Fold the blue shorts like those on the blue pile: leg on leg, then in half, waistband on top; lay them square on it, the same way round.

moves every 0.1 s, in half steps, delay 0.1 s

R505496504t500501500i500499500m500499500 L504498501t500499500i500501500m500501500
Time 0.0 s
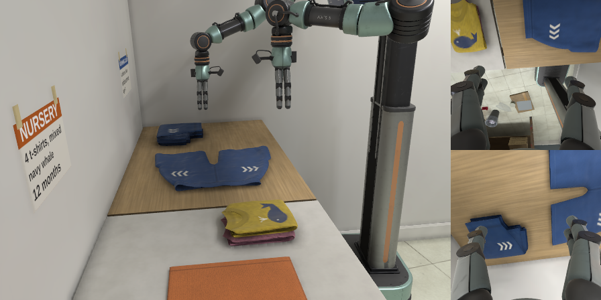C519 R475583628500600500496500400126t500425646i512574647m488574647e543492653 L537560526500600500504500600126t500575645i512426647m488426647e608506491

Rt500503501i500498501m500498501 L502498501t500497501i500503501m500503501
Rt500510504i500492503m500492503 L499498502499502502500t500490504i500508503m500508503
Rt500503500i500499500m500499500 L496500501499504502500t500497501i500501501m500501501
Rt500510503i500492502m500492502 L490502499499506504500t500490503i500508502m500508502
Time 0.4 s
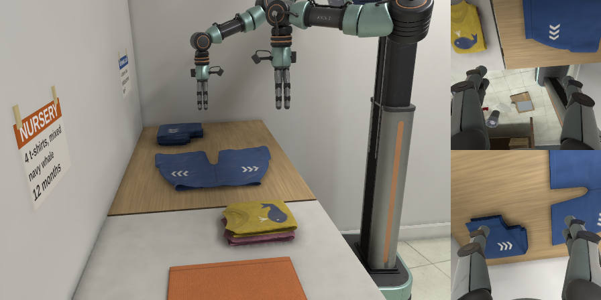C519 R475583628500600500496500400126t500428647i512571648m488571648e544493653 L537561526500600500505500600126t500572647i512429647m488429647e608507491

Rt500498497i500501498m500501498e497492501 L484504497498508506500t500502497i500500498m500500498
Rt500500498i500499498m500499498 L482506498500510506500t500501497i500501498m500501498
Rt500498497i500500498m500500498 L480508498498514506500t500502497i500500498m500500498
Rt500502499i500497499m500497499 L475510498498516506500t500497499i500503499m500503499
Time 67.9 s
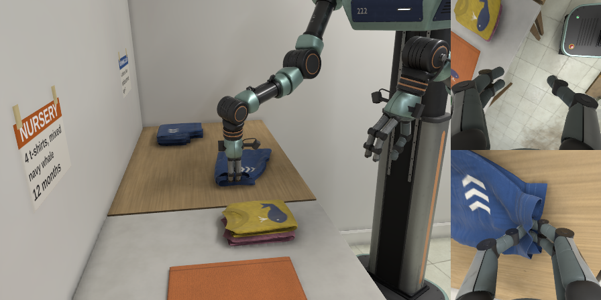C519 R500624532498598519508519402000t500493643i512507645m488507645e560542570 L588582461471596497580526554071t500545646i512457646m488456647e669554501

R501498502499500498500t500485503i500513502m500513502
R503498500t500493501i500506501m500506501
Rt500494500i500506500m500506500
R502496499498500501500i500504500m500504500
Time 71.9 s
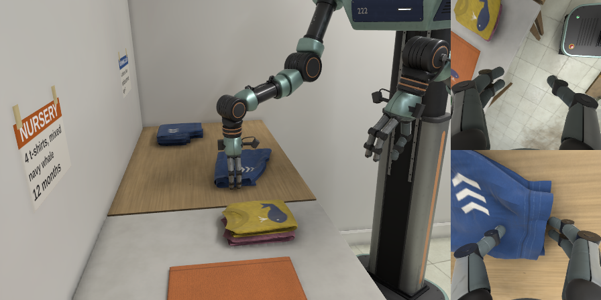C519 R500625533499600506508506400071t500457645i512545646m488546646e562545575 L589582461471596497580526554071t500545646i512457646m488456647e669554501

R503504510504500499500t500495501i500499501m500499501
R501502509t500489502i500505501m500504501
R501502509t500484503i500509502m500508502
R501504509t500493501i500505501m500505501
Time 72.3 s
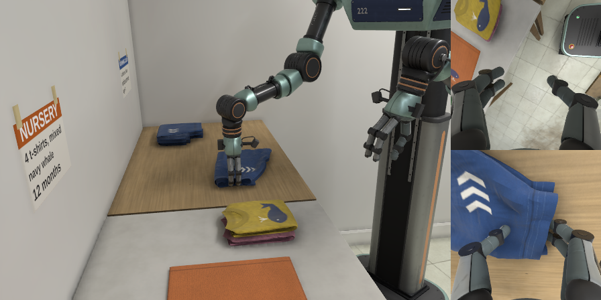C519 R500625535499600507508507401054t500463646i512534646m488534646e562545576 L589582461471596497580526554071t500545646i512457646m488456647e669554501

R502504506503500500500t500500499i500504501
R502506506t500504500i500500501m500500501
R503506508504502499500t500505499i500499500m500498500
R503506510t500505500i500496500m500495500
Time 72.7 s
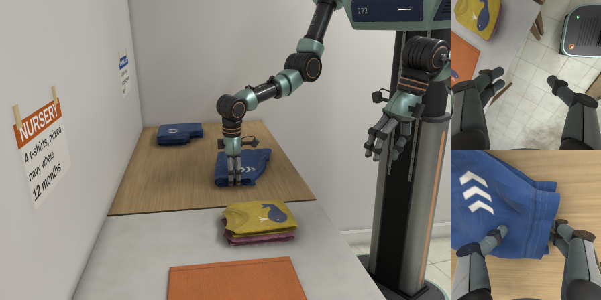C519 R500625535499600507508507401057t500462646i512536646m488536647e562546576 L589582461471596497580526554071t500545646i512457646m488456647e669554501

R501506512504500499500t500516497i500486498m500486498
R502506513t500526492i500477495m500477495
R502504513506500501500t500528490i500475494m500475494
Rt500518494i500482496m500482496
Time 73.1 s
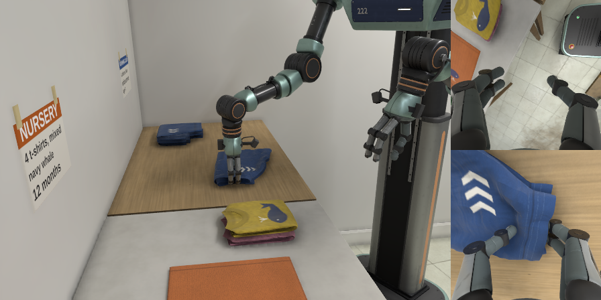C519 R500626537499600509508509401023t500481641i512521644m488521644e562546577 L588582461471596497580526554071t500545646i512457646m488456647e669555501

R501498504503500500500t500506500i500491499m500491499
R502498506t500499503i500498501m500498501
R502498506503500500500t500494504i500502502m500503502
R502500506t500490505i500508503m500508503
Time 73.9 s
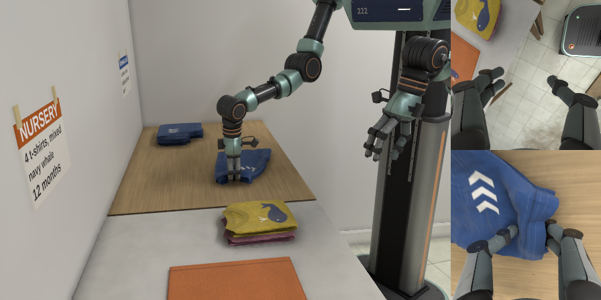C519 R500626539499599513508513401023t500478644i512518645m488519645e562546576 L589582461471596497580526554071t500545646i512457646m488456647e669554501

Rt500506499i500497500m500497500
R502504506504500499500t500514495i500491498m500491498
R501504509506500501500t500522491i500485495m500484495
R501504509506500501500t500523489i500481493m500481493
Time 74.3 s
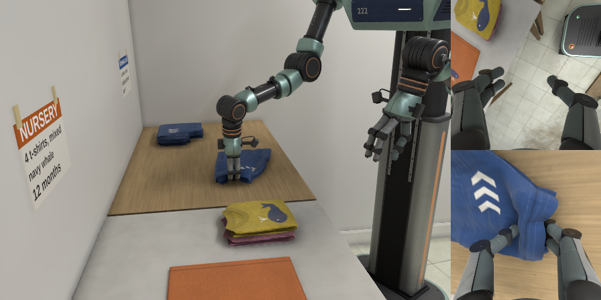C519 R500626539499599516508516402014t500485643i512515645m488516645e562545576 L589582461471596497580526554071t500545646i512457646m488456647e669555501

R502500506504500499500t500516493m500486495
R502498506506500501500i500488496
R504498505506500501500t500512495
Ri500489496m500489496
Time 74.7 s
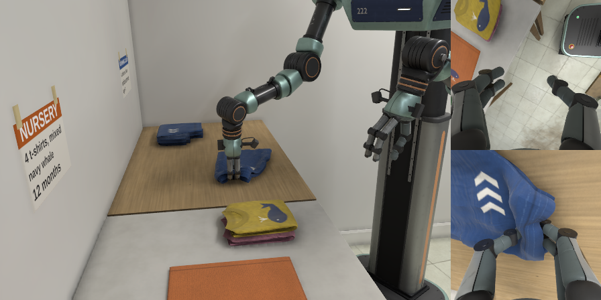C519 R500626541498598519508519402001t500491641i512510644m488510644e562545575 L588582461471596497580526554071t500545646i512457646m488456647e669555501

Rt500510496i500490497m500490497
Rt500509496i500491497m500492497
Rt500515493i500487495m500487495
Rt500515493
Rt500519490i500484493m500484493
R500500503t500520489i500483492m500483492
Ri500482492
Rm500482492
hold
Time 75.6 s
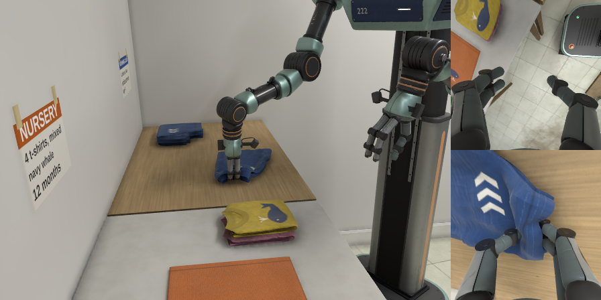C519 R500626541498598520508520402001t500492642i512509645m488510645e561544574 L589582461471596497580526554071t500545646i512457646m488456647e669554501

hold
Rt500520489
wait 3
R502496503
R502494503
R501488504
R501482504497500500500
R501476504
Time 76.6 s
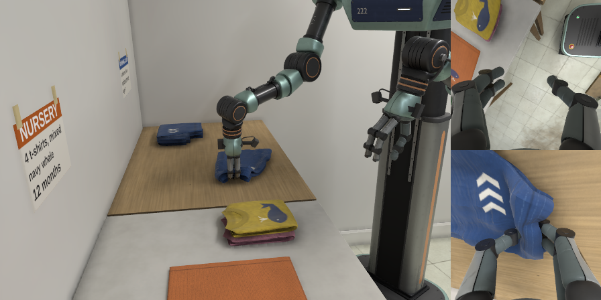C519 R500625541498598520508520402000t500492643i512509645m488509645e562545575 L588582461471596497580526554071t500545646i512457646m488456647e669555501

R501474504496500501500t500521488
R500470507496500501500
R501470509494500499500i500482491
R501470512494500499500
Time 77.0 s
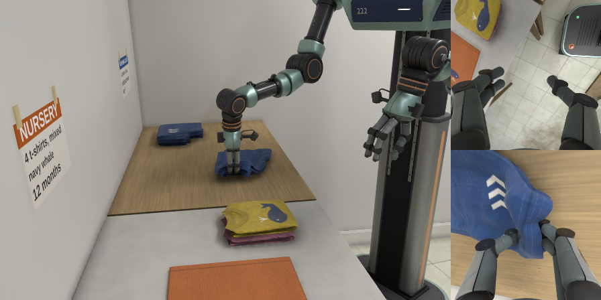C519 R500620542498598517508518402000t500492643i512509645m488509645e564547578 L588582461471596497580526554071t500545646i512457646m488456647e669555501

R501470514493500500500
R500472517492500499500
R501472519492500499500
R501474519492500499500
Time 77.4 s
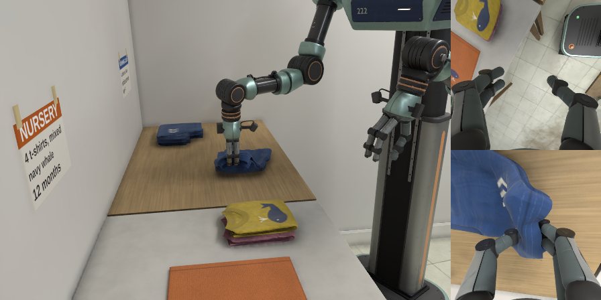C519 R500614544499599512508512401000t500492642i512509645m488510645e566549582 L588582461471596497580526554071t500545646i512457646m488456647e669554501

R500478517492500499500
R500480517492500499500
R502484513493500500500
R500488510496500501500
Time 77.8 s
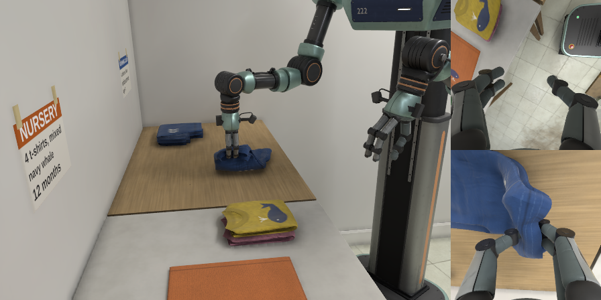C519 R500609548500600506508506400000t500492642i512509645m488510645e566550589 L588582461471596497580526554071t500545646i512457646m488456647e669554501

R502492506497500500500
hold
hold
hold
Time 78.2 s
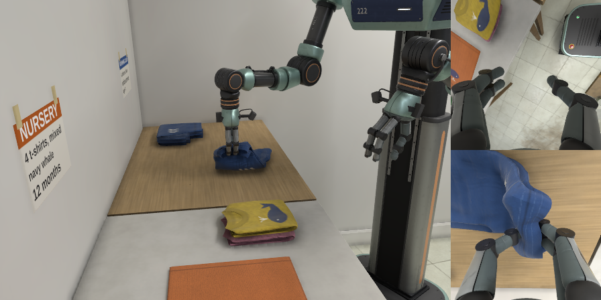C519 R500607549500600503508503400000t500492642i512509645m488510645e566550591 L588582461471596497580526554071t500545646i512457646m488456647e669554501

R500496503
R501496504497500500500
R500494507496500501500
R501492512494500499500
R502490513493500500500
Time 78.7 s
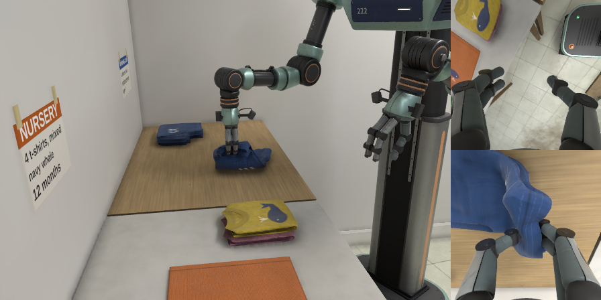C519 R499607550500600501508501400000t500492642i512509645m488510645e566551593 L588582461471596497580526554071t500545646i512457646m488456647e669555501

R502490516490500500500
R500490517489500498500
R500488520487500499500
R501488522487500499500
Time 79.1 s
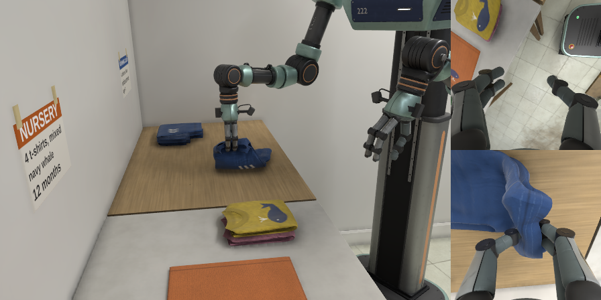C519 R499605553500600495508495400000t500492642i512509645m488510645e566551599 L588582461471596497580526554071t500545646i512457646m488456647e669555501

R501486526484500499500
R501486529483500497500
R499486530482500498500m500481491
R499486533482500498500
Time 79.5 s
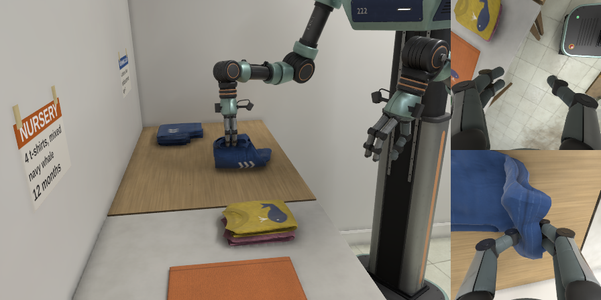C519 R499602558502599483508483402000t500492642i512509645m488510645e565550611 L588582461471596497580526554071t500545646i512457646m488456647e669555501

R500488534479500498500
R500490534479500498500
R500494537479500498500
R501496539476500498500
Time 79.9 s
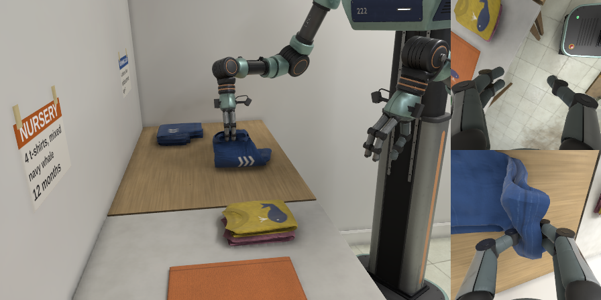C519 R499600565503595468508468405000t500492642i512509645m488510646e563546626 L588582461471596497580526554071t500545646i512457646m488456647e669555500

R499498540474500499500
R499500540474500499500
R501504539476500498500
R501508539476500498500
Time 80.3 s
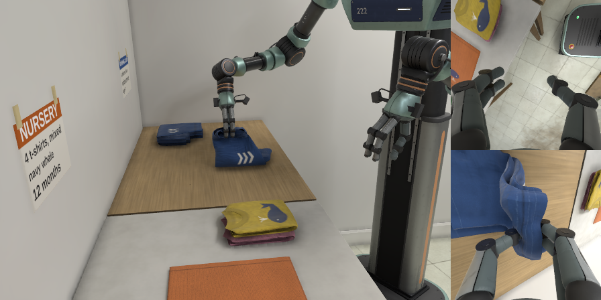C519 R498600573504588452507452413000t500493642i512509646m488510646e562538642 L588582461471596497580526554071t500545646i512457646m488456647e669555500

R500510537474500499500
R500512537474500499500
R500514537474500499500
R500516534474500499500
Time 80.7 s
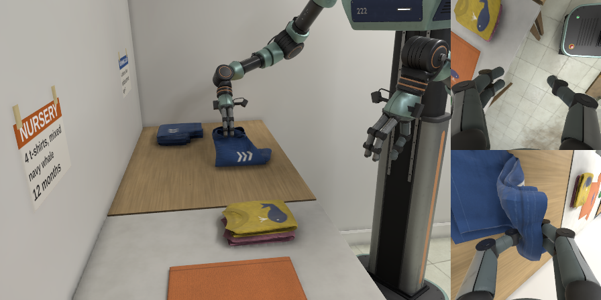C519 R497603580505579438506438422000t500493642i512510646m488510646e562532650 L588582461471596497580526554071t500545646i512457646m488456647e669555500

R501518532476500498500t500519489
R501518529477502499500
R501520526477500499500
R503520525479500498500
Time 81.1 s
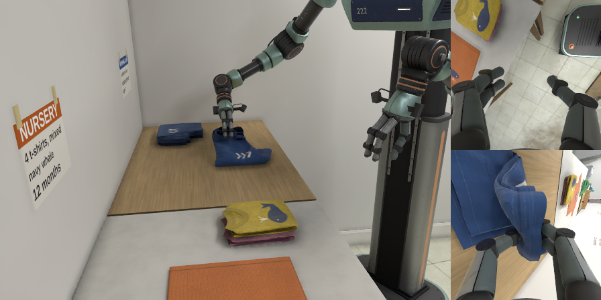C519 R497607588506565424505424436000t500493642i512510646m488510646e562532650 L588582461471596497580526554071t500545646i512457646m488456647e669555500

R501520522482500498500
R501522522484500499500
R502520516484500499500
R501518514487500499500
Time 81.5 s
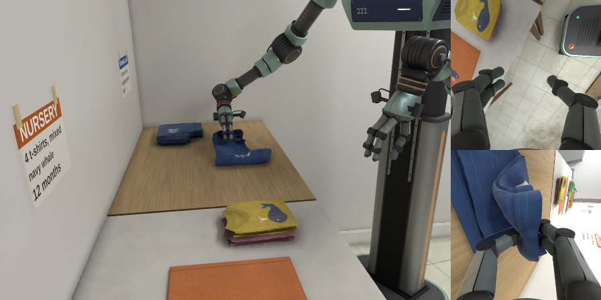C519 R497612593507553416504415447000t500493641i512510646m488510646e559535643 L588582461471596497580526554071t500545646i512457646m488456647e669555500

R501518512490500500500
R503516510490500500500
R503514508492500499500
R502510506
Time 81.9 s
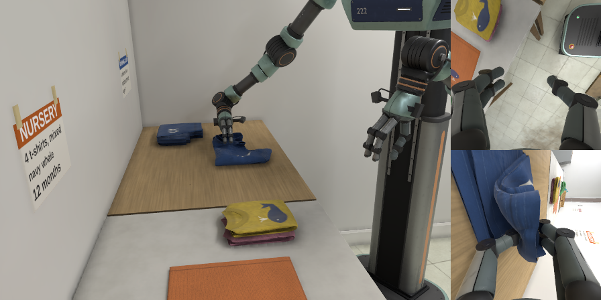C519 R497616595507545411504411455000t500494641i512510646m488511646e552537634 L588582461471596497580526554071t500545646i512457646m488456647e669555501

R504504502497500500500i500480490e449484453
Re460484465
R503496498
hold
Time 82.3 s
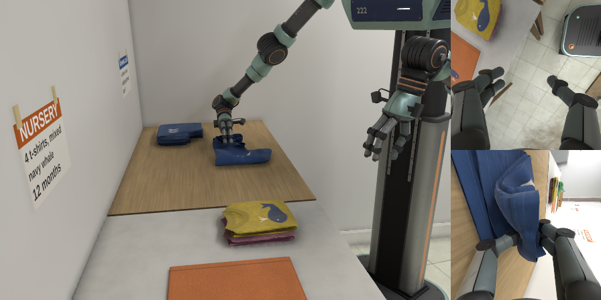C519 R497617595507543410503410457000t500494641i512510646m488511646e543534625 L588582461471596497580526554071t500545646i512457646m488456647e669554501

hold
R503498500500500500500
hold
hold
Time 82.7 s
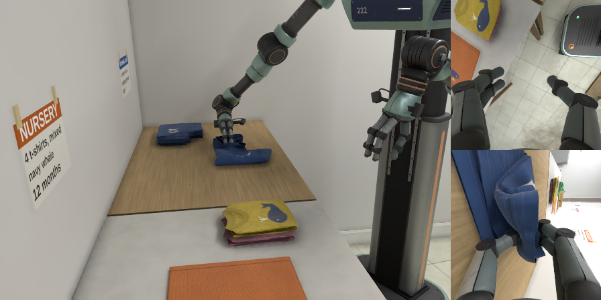C519 R497617595507544410503410457000t500494641i512510646m488511646e543534625 L588582461471596497580526554071t500545646i512457646m488456647e669554501

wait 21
Re501504502
Re513508511
R502496503
R502496506503500500500
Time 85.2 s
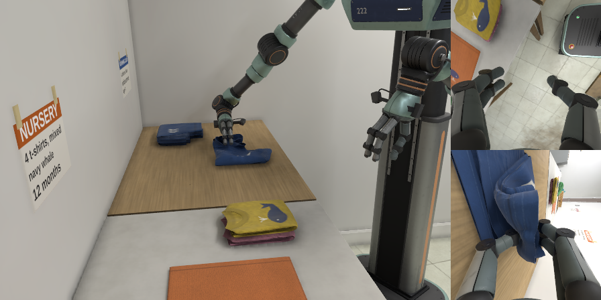C519 R497617595507543410503410457000t500494641i512510646m488511646e544534626 L588582461471596497580526554071t500545646i512457646m488456647e669554501

R502494506506500501500
R504496509508500501500
R504496509508500501500
R501496509508500501500
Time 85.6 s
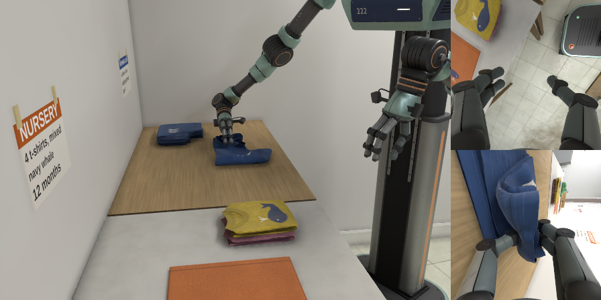C519 R497617597507547412504412453000t500494641i512510646m488511646e550536632 L588582461471596497580526554071t500545646i512457646m488456647e669555500

R501494509508500501500
R503494510508500501500
R503496510507500500500
R501496509506500501500
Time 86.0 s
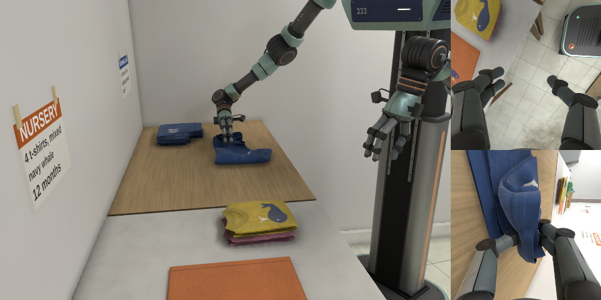C519 R497616599507553415504415448000t500494641i512510646m488511646e554536638 L588582461471596497580526554071t500545646i512457646m488456647e669555500

R502496506506500501500
R504496505506500501500
R502496503t500518490
Rt500512494i500486493m500486493
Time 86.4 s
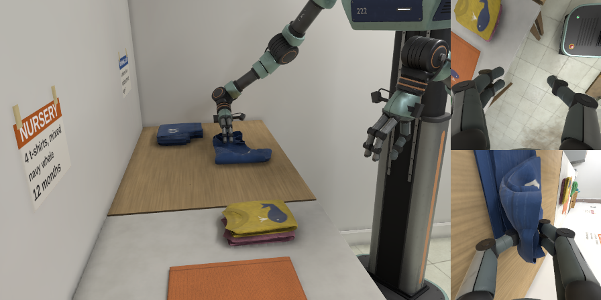C519 R497616600507556417504417444000t500494641i512510646m488511646e556535640 L588582461471596497580526554071t500545646i512457646m488456647e669555500

Rt500500501i500497498m500497498
Rt500491503i500505500m500504500
Rt500490504i500506501m500505501
Rt500490503i500506501m500505501
